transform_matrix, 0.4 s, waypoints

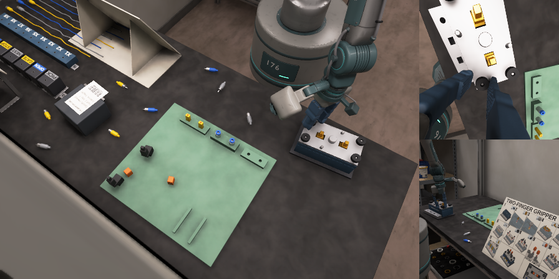R 408 194 83, 12 -6 -99, 86 -49 13, 33. Base. Camera 948 195 810, -41 -27 -87, -53 85 -1
matrix: 0.494 0.861 0.120 0.408 0.869 -0.491 -0.058 0.194 0.009 0.133 -0.991 0.083; gripper: 0.033
base: 0.000 0.000 0.000

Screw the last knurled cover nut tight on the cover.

matrix: 0.183 0.974 0.135 0.412 0.983 -0.182 -0.020 0.198 0.005 0.136 -0.991 0.088; gripper: 0.030
